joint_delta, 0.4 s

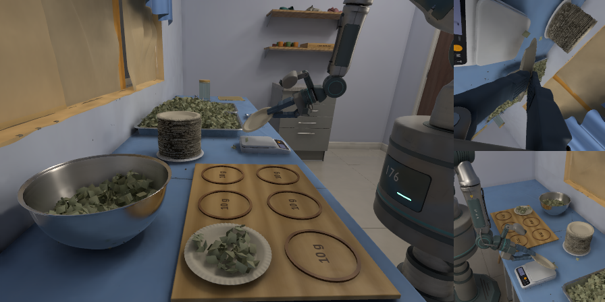R joints 69 47 125 -53 -57 76, 385 -468 155, 83 -30 -47, 53 19 82, 1. Torso joints 221. Base. Camera 617 531 342, -6 -94 -33, -100 5 3

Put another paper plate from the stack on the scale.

R583590455354368619499 B500500500
